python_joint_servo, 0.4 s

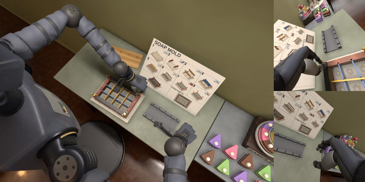R joints 99 88 -124 124 -138 44 -121, 440 -371 199, -1 0 -100, 100 -1 -1, 36, tips 15 21 125, 24 72 126, 6 72 126, -10 40 66, -21 39 59. L joints 80 16 -119 94 43 -30 50, 472 -56 92, 0 0 -100, -52 86 0, 0, tips 31 -38 123, 16 -57 124, 6 -44 67, -10 -41 60, -22 -40 54. Torso joints 876. Base. Camera 200 -334 1054, 25 28 -93, 75 -66 1
right.servo_j([1.726, 1.528, -2.167, 2.171, -2.401, 0.775, -2.119])
right.gripper.move(0.036)
right.move_thumb(0.015, 0.021, 0.125)
right.move_index(0.024, 0.072, 0.126)
right.move_middle(0.006, 0.072, 0.126)
right.move_ring(-0.010, 0.040, 0.066)
right.move_little(-0.021, 0.039, 0.059)
left.servo_j([1.389, 0.286, -2.077, 1.648, 0.755, -0.516, 0.870])
left.gripper.move(0.000)
left.move_thumb(0.031, -0.038, 0.123)
left.move_index(0.016, -0.057, 0.124)
left.move_middle(0.006, -0.044, 0.067)
left.move_ring(-0.010, -0.041, 0.060)
left.move_little(-0.022, -0.040, 0.054)
torso.move(0.876)
base.move(0.000, 0.000, 0.000)

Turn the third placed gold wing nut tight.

right.servo_j([1.726, 1.531, -2.168, 2.171, -2.400, 0.773, -2.122])
left.servo_j([1.401, 0.274, -2.093, 1.645, 0.775, -0.495, 0.843])
left.move_thumb(0.015, -0.037, 0.123)
left.move_index(0.016, -0.056, 0.124)
left.move_middle(0.007, -0.044, 0.068)
left.move_ring(-0.010, -0.041, 0.061)
left.move_little(-0.021, -0.040, 0.055)
